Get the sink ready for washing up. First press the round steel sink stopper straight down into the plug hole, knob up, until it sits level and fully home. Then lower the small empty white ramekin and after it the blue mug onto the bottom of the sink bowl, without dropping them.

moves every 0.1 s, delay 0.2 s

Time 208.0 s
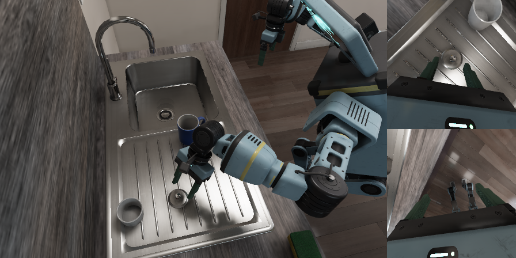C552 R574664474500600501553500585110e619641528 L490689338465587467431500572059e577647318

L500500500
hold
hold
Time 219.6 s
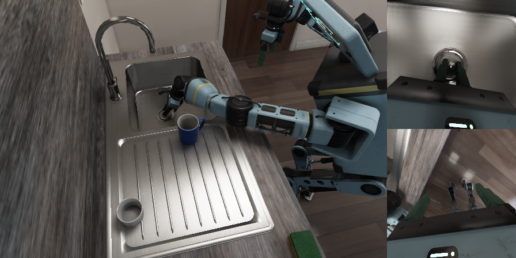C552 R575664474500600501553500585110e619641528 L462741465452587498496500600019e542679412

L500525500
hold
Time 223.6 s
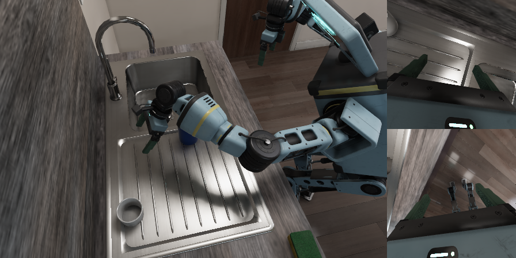C552 R574664474500600501553500585110e619641528 L454681379448584483469500595110e546654351

L500499446500496501500
L501502447500496501500
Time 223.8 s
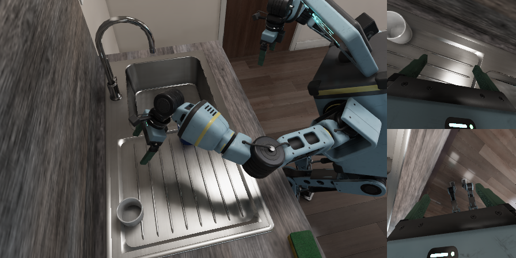C552 R574664474500600501553500585110e619641528 L453680368448583481466500594110e548655346

L502505448499496501500
L503506448499497501500
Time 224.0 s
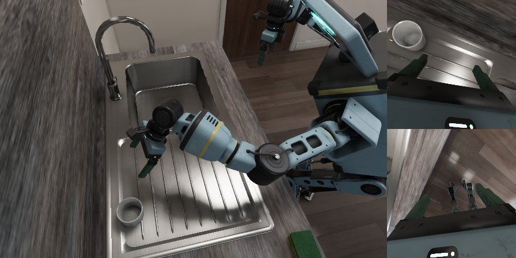C552 R574664474500600501553500585110e619641528 L454680356448583480463500593110e550656341

L503507449500497500500
L503507452500498500500
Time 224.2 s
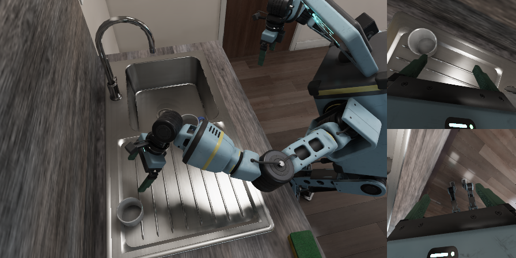C552 R574664474500600501553500585110e619641528 L454681344448583478460500592110e553658337

L503506464
L502504477499499501500
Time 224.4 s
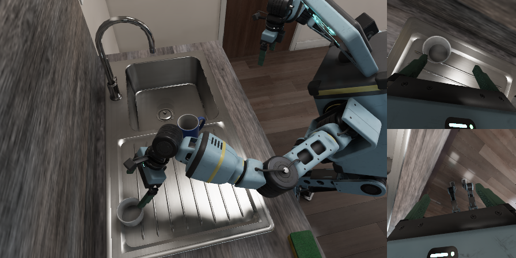C552 R574664474500600501553500585110e619641528 L455683330449583477459500591110e556660332

L500502490
L500501496
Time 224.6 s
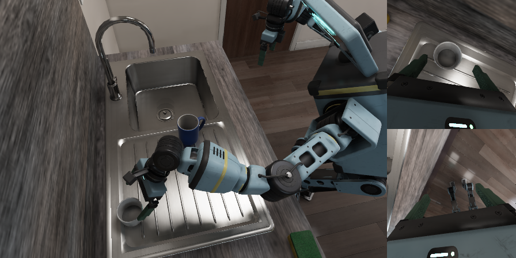C552 R574664474500600501553500585110e619641528 L455684326448582477459500591110e557661331

hold
hold
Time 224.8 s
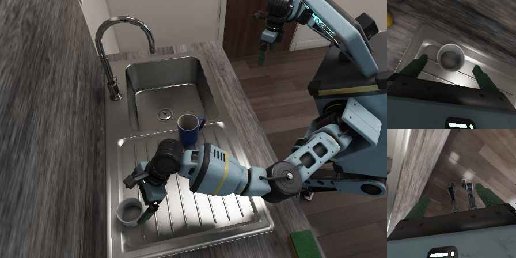C552 R574664474500600501553500585110e619641528 L455684324448582476458500591110e558661330

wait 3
L495509498
L489518495
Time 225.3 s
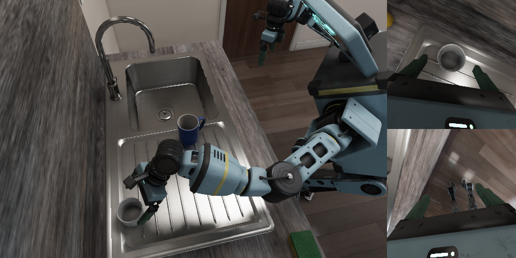C552 R574664474500600501553500585110e619641528 L455684324448582476458500591110e558661330

L485524493
L484525493e490499513
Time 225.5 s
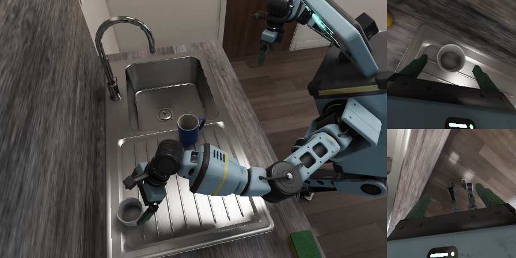C552 R574664474500600501553500585110e619641528 L455685324448582476458500591110e557661331

L487520494
L491512496
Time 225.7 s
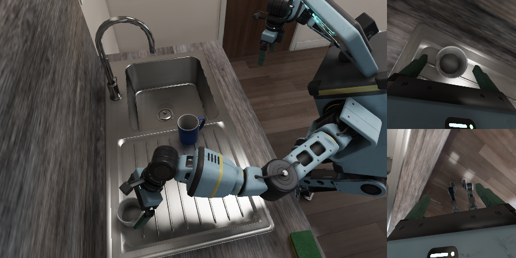C552 R574664474500600501553500585110e619641528 L450692322448582476458500591110e554662335

L496508498
hold
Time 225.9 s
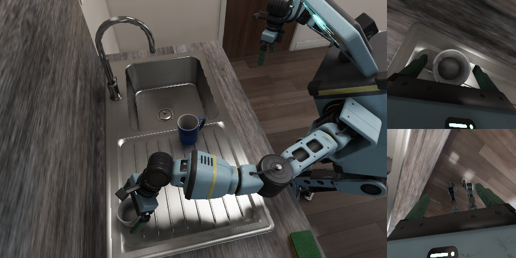C552 R574664474500600501553500585110e619641528 L448695320448582476458500591110e553661336

hold
hold
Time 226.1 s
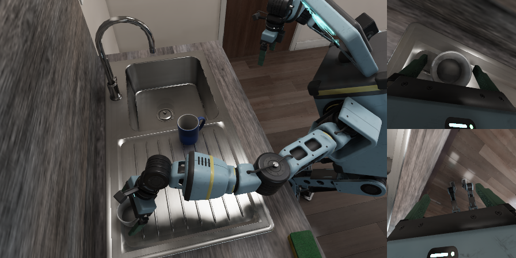C552 R574664474500600501553500585110e619641528 L447698320448582476458500591110e552662337

L500499500500500500460
L500500500500500500460
L500500500500500500460
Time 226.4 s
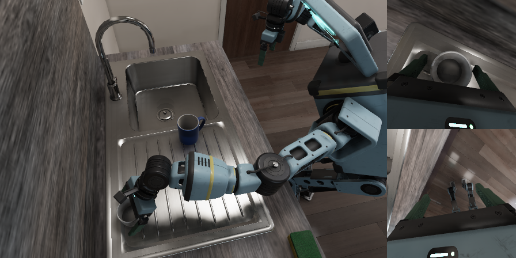C552 R574664474500600501553500585110e619641528 L447697320448582476458500591110e552662337

L500500500500500500460
L500500500500500500460
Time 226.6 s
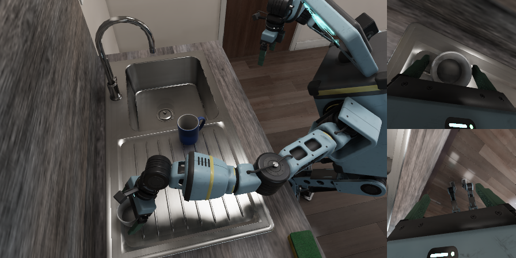C552 R574664474500600501553500585110e619641528 L447697320448582476458500591094e552662337

L500500500500500500490
L501494504500500500490
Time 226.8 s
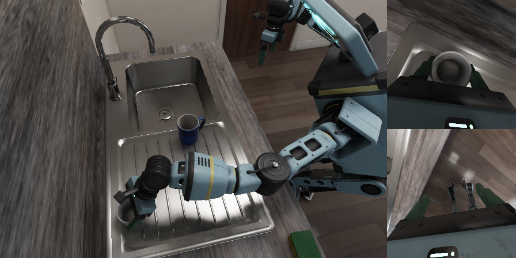C552 R574664474500600501553500585110e619641528 L447697320448582476458500591076e552662337

L503482511500500500490
L505470520501499500500
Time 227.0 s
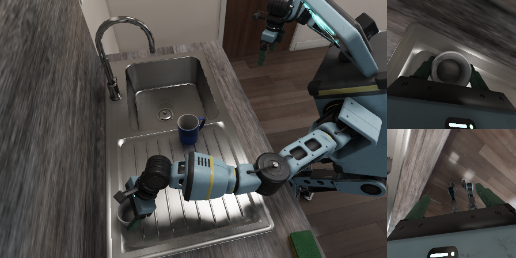C552 R574664474500600501553500585110e619641528 L447697320448582476458500591076e552662337

L508461528501497500500
L510460535500496500500
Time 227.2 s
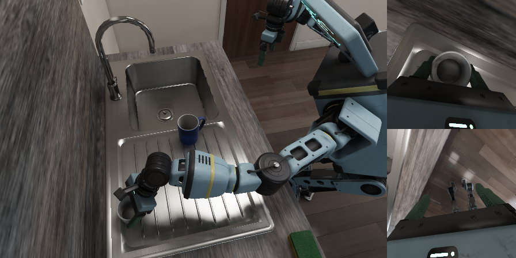C552 R574664474500600501553500585110e619641528 L448694322448582476458500591076e552661337

L512464540500496500500
L513470544500496499500
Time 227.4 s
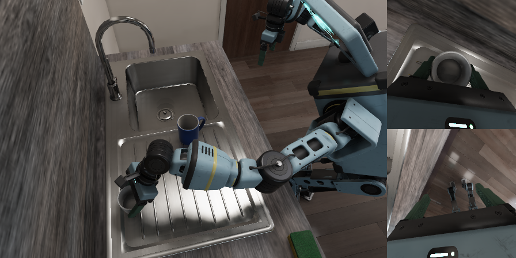C552 R574664474500600501553500585110e619641528 L449686328449582475456499590076e553658337

L515476546500495499500
L516482549500495500500
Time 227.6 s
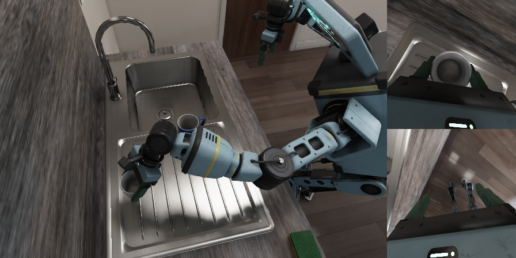C552 R574664474500600501553500585110e619641528 L453676339449582473453500588076e552654340

L517488550500495500500
L518493552500495500500e493491515
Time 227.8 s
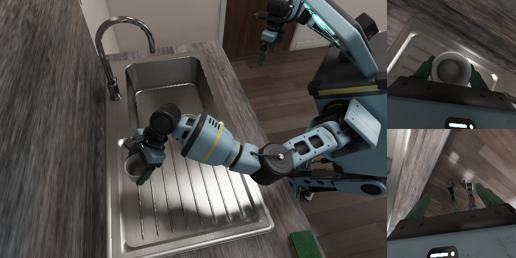C552 R574664474500600501553500585110e619641528 L456671350451582471449500586076e551652342

L518497551500495500500e494489516
L518498552500495499500
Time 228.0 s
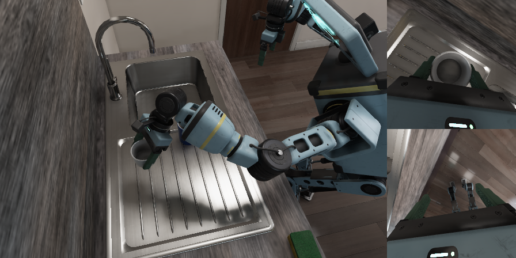C552 R574664474500600501553500585110e619641528 L460669361452582469446500584076e550651345

L518497552500494499500
L518497552500494500500
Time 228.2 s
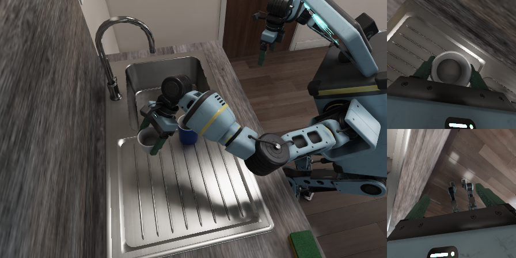C552 R574664474500600501553500585110e619641528 L463669369453582468443500582076e549649347

L518498551501495500500
L519498552501495500500
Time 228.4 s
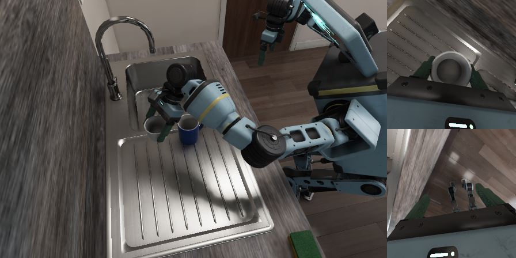C552 R574664474500600501553500585110e619641528 L468668384455582465439500579076e546646355

L519498552500494500500
L518498552500494499500
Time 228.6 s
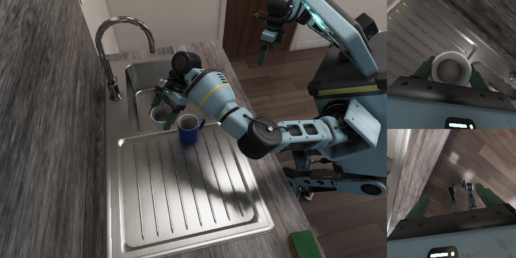C552 R574664474500600501553500585110e619641528 L471667392456582464436500577076e545646358

L518498552500494499500
L519498552500495500500
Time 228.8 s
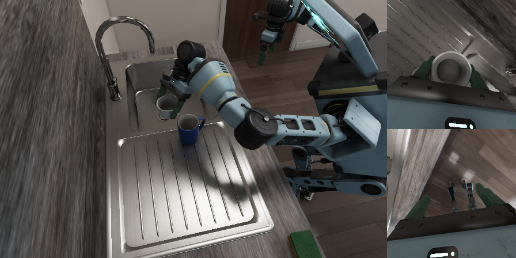C552 R574664474500600501553500585110e619641528 L475667404457582462433500574076e543644366

L519498551500495500500e503488544
L518500551500494500500e507486548
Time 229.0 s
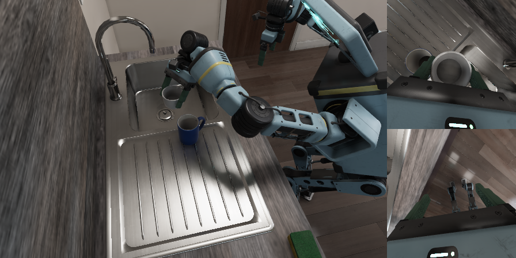C552 R574664474500600501553500585110e619641528 L480667418460582459429500570076e542642381

L517504552500493500500e511488551
L514516547500493500500e509498548
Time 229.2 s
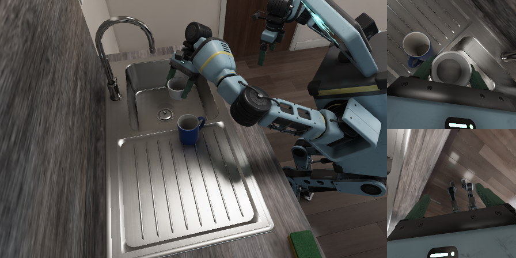C552 R574664474500600501553500585110e619641528 L484666430462582458426500567076e544639391

L509529538501492501500e506507540
L502543523501492500500e501516527
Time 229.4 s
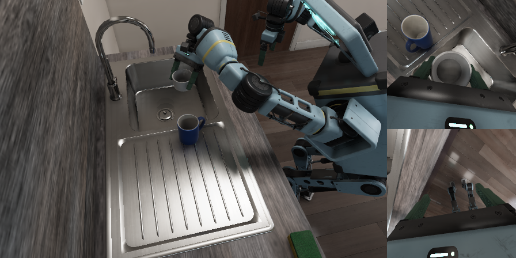C552 R574664474500600501553500585110e619641528 L487667439464582456423501564076e545638398

L494550507500493500500
L489552495500494500500
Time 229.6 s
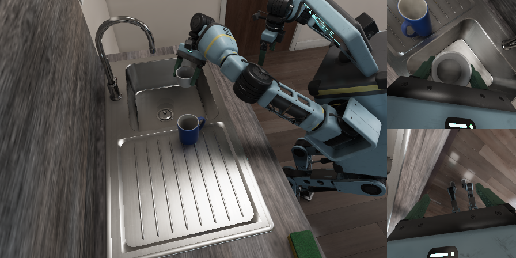C552 R574664474500600501553500585110e619641528 L489676449467582453418500558076e546641409

L488551487500495500500
L487551483501495500500
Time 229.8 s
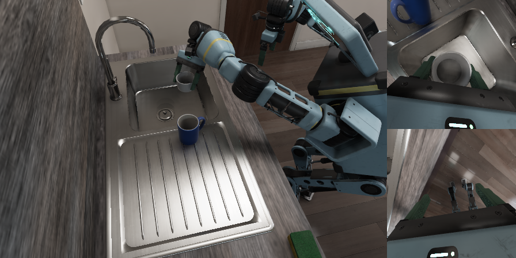C552 R574664474500600501553500585110e619641528 L487688449470582452415500553076e544647410

L486550483501496500500
L486551483500496500500
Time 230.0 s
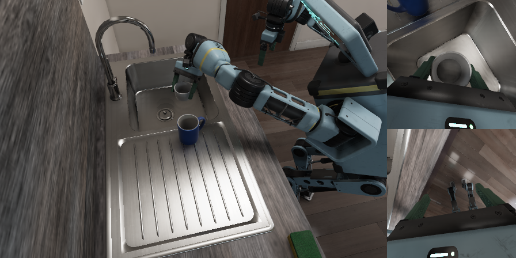C552 R574664474500600501553500585110e619641528 L485699446472582450413500550076e542653408

L486550483500496500500
L487549484500497500500
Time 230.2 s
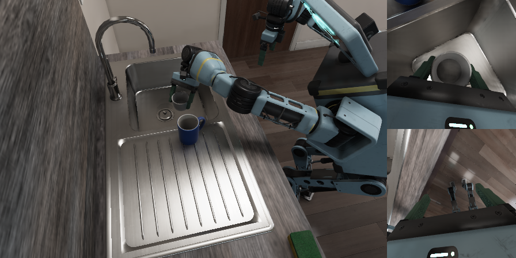C552 R574664474500600501553500585110e619641528 L482707443473582450412500548076e541656407

L488547485
L491541488500499500500
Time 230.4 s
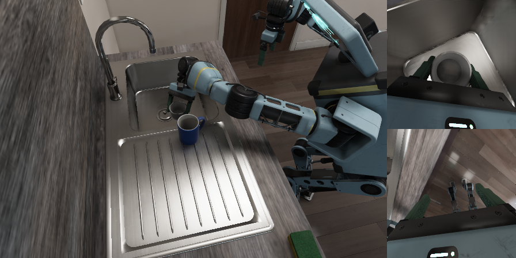C552 R574664474500600501553500585110e619641528 L479719439475582449411500545076e540662407

L494529493
L498519498
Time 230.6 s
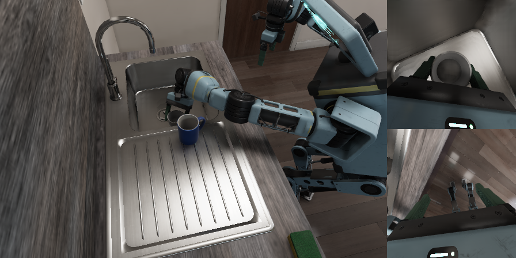C552 R574664474500600501553500585110e619641528 L476732435476582449410500543076e540671407

L500513500
L500509500
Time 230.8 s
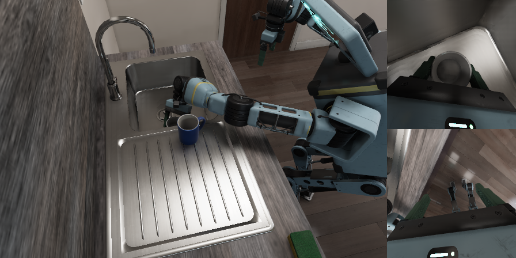C552 R574664474500600501553500585110e619641528 L475737434476582449410500543076e540674408

hold
hold
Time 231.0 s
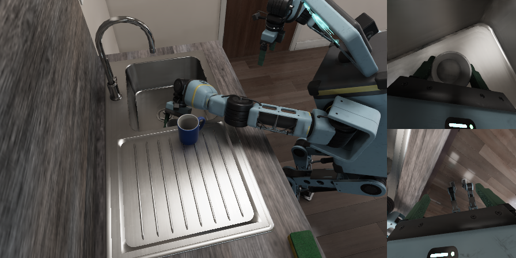C552 R574664474500600501553500585110e619641528 L475740434476582448410500543076e540675409

hold
L500504500500500500534
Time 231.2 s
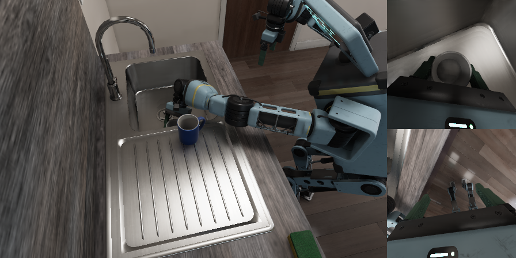C552 R575664474500600501553500585110e619641528 L475740434476582448410500543076e540675409

hold
hold
hold
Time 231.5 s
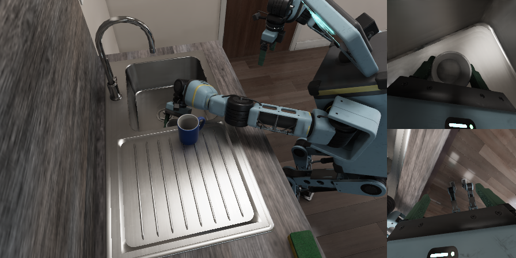C552 R575664474500600501553500585110e619641528 L475740434476582448410500543082e541675409

hold
hold
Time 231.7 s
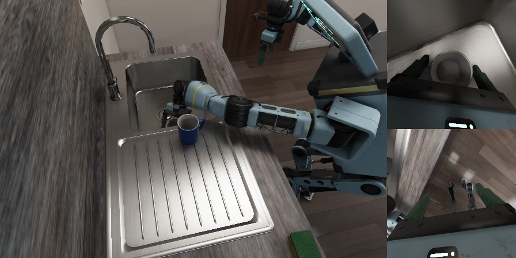C552 R574664474500600501553500585110e619641528 L475741434476582448410500543110e541675409

L500492501
L501479503
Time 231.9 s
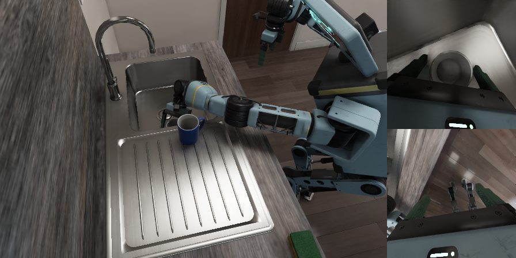C552 R574664474500600501553500585110e619641528 L475741434476582448410500543110e541675409

L504465503501501500500
L506455502502504499500
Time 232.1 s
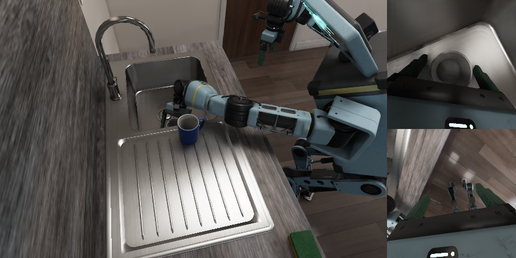C552 R574664474500600501553500585110e619641528 L475739434476582448410500543110e540675409

L507451500502507499500
L509449498503510498500
